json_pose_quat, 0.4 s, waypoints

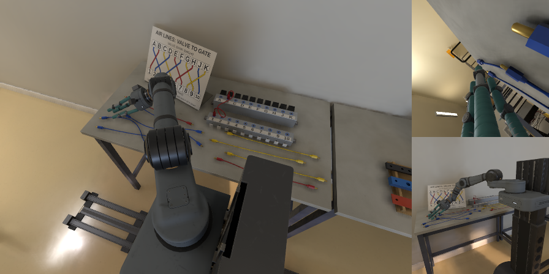R 623 -394 45, 80 47 -37, -32 -18 -93, 30. Base. Camera -37 100 800, 19 -54 -82, -95 -32 0
{"arm": {"position": [0.623, -0.394, 0.045], "rotation": [0.488, -0.716, 0.414, -0.280], "gripper": 0.030}, "base": [0.000, 0.000, 0.000]}

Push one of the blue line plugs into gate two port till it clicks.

{"arm": {"position": [0.668, -0.377, 0.027], "rotation": [0.472, -0.701, 0.446, -0.295], "gripper": 0.026}}
